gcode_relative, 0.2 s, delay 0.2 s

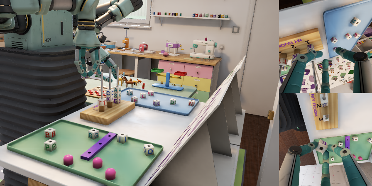R 423 -204 204, 0 0 -100, 79 -61 0, 20, tips 0 -31 147, 10 6 148, -10 6 148. L 388 54 131, 55 18 -82, -30 95 1, 33, tips 0 39 146, 15 -9 146, -14 -8 146. Base. Camera 959 -946 395, -38 88 -28, 91 41 5

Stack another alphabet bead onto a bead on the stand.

T1 G91 G1 X6.5 Y42.4 Z10.8 A0.0 B0.1 C8.2 S5.4
T2 G91 G1 X2.2 Y27.7 Z-11.1 A-0.5 B0.9 C8.2 S33.6
